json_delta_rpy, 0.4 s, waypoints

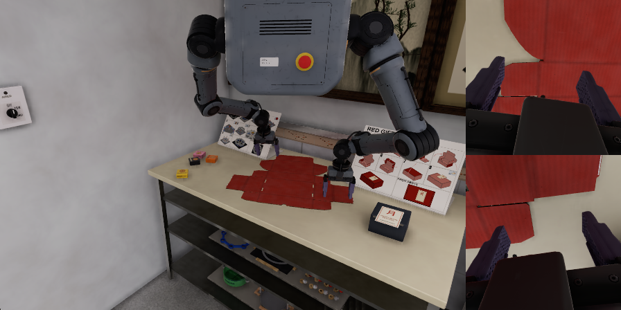R 228 -253 855, 0 0 -100, -3 -100 0, 94. L 539 57 906, 22 -15 -96, -23 -97 10, 94. Base. Camera -976 5 1533, 91 14 -39, 15 -99 -2

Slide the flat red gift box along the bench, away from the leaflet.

{"right": {"position": {"x": 0.1, "y": 0.1, "z": 0.1}}, "left": {"position": {"x": -51.2, "y": 93.5, "z": -50.3}, "rotation": {"roll": 9.0, "pitch": 12.9, "yaw": 12.3}}, "base": {"forward": -0.1, "left": 0.0, "turn_left": 0.0}}
